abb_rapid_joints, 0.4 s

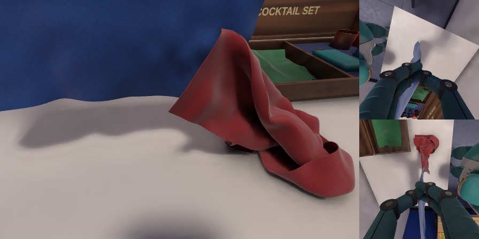R joints 135 66 -82 114 127 -88 -100, 335 -93 352, 11 8 -99, -99 5 -10, 0, tips 0 0 144, 12 1 146, -12 6 148. L joints 133 75 -83 116 126 -93 -92, 339 160 354, 11 -5 -99, 95 30 9, 0, tips 0 -2 143, 12 -2 145, -12 -5 148. Torso joints 481. Base. Head -9 41. Camera 191 -13 183, 74 -11 -66, -15 -99 0
T_ROB_R: MoveAbsJ [134.8,65.7,-82.3,113.7,127.2,-87.9,-100.0], vmax, fine, tool0;
T_ROB_R: g_MoveTo 0.0;
T_ROB_R: Set_thumb [0.0,0.1,144.2];
T_ROB_R: Set_index [11.5,1.3,146.2];
T_ROB_R: Set_middle [-11.5,5.9,147.5];
T_ROB_L: MoveAbsJ [133.1,75.5,-82.6,115.9,126.4,-92.7,-92.4], vmax, fine, tool0;
T_ROB_L: g_MoveTo 0.0;
T_ROB_L: Set_thumb [0.0,-2.4,143.0];
T_ROB_L: Set_index [11.5,-2.2,145.3];
T_ROB_L: Set_middle [-11.5,-4.6,148.1];
Set_torso [480.6];
Set_base [0.0,0.0,0.0];
Set_head [-8.6,41.3];

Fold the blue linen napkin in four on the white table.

T_ROB_R: MoveAbsJ [133.3,61.0,-82.7,113.6,124.9,-84.7,-96.8], vmax, fine, tool0;
T_ROB_R: Set_thumb [0.0,21.8,130.4];
T_ROB_R: Set_index [11.5,-17.3,136.6];
T_ROB_R: Set_middle [-11.5,-15.8,136.5];
T_ROB_L: MoveAbsJ [129.9,80.0,-82.9,118.7,124.0,-92.0,-95.1], vmax, fine, tool0;
T_ROB_L: Set_thumb [0.0,-21.7,130.3];
T_ROB_L: Set_index [11.5,14.0,136.9];
T_ROB_L: Set_middle [-11.5,17.3,136.1];
Set_base [-0.1,0.0,0.0];
Set_head [-8.5,41.2];
